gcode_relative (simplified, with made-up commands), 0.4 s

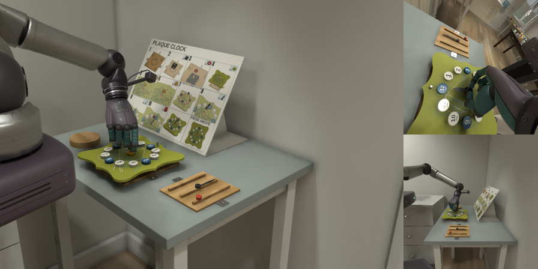R 463 115 49, 1 1 -100, -53 -85 -1, 2, tips 18 34 106, 20 57 108, 6 45 63, -10 42 56, -22 42 51. Base. Camera -263 -646 507, 75 55 -37, 59 -81 2

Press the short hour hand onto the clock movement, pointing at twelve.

G91 G1 X0.1 Y-0.1 Z-1.2 A0.0 B0.0 C0.0 S0.4
